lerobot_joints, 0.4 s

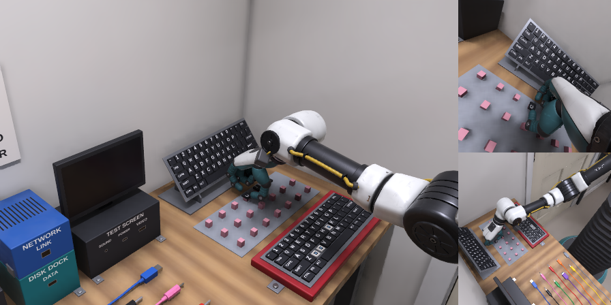R joints 31 25 61 26 -56 -8, 584 -452 813, 0 0 -100, 100 -10 0, 13, tips 18 27 107, 17 67 108, 6 44 74, -9 40 66, -21 39 59. Torso joints 377. Base. Camera 202 226 1360, 47 -73 -49, -82 -56 5
{"j1.pos": 31.5, "j2.pos": 24.8, "j3.pos": 61.0, "j4.pos": 25.7, "j5.pos": -56.3, "j6.pos": -7.5, "grip.pos": 14, "thumb_x.pos": 17.6, "thumb_y.pos": 26.9, "thumb_z.pos": 106.5, "index_x.pos": 17.3, "index_y.pos": 66.7, "index_z.pos": 107.7, "middle_x.pos": 6.2, "middle_y.pos": 43.5, "middle_z.pos": 73.9, "ring_x.pos": -9.5, "ring_y.pos": 39.8, "ring_z.pos": 65.6, "little_x.pos": -21.0, "little_y.pos": 38.7, "little_z.pos": 59.4, "t1.pos": 377.2, "forward.pos": 0.0, "left.pos": 0.0, "turn_left.pos": 0.0}

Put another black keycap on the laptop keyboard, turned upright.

{"j1.pos": 30.9, "j2.pos": 24.9, "j3.pos": 61.5, "j4.pos": 25.7, "j5.pos": -56.3, "j6.pos": -7.2, "grip.pos": 13, "thumb_x.pos": 17.7, "thumb_y.pos": 26.9, "thumb_z.pos": 106.5, "index_x.pos": 17.4, "index_y.pos": 67.0, "index_z.pos": 107.4, "middle_x.pos": 6.2, "middle_y.pos": 43.6, "middle_z.pos": 73.3, "ring_x.pos": -9.5, "ring_y.pos": 39.9, "ring_z.pos": 65.6, "little_x.pos": -20.8, "little_y.pos": 38.6, "little_z.pos": 59.5, "t1.pos": 377.2, "forward.pos": 0.0, "left.pos": 0.0, "turn_left.pos": 0.0}
